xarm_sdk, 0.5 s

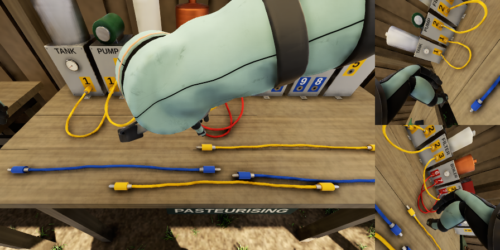R 481 -28 156, 7 -35 -94, 100 0 7, 23, tips 13 21 104, 18 57 105, 3 57 106. L 478 411 154, 6 34 -94, -100 -1 -6, 22, tips 13 -22 104, 18 -57 105, 3 -57 105. Base. Head 0 27. Camera 245 3 393, 70 0 -71, 0 -100 0
right.set_servo_cartesian([481.5, -27.5, 155.5, 175.7, 20.2, 88.3])
right.set_gripper_position(243)
right.move_thumb(12.8, 21.5, 104.2)
right.move_index(17.6, 57.0, 105.0)
right.move_middle(3.1, 57.2, 105.5)
left.set_servo_cartesian([478.3, 411.5, 153.7, -176.1, 19.7, -88.1])
left.set_gripper_position(236)
left.move_thumb(12.5, -22.1, 104.2)
left.move_index(18.2, -57.1, 104.8)
left.move_middle(3.3, -57.0, 104.9)
base.move(0.0, 0.0, 0.0)
head.move(0.0, 27.1)

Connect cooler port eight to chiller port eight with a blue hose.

right.set_servo_cartesian([490.1, -29.1, 150.5, 176.2, 20.1, 88.5])
right.set_gripper_position(246)
right.move_thumb(13.0, 21.6, 104.2)
right.move_index(18.0, 57.7, 105.1)
left.set_servo_cartesian([487.0, 409.2, 149.6, -176.8, 19.8, -88.0])
left.set_gripper_position(235)
left.move_thumb(12.4, -21.7, 104.2)
left.move_index(17.8, -57.8, 105.0)
base.move(-27.0, 6.0, 0.0)
head.move(0.1, 27.2)
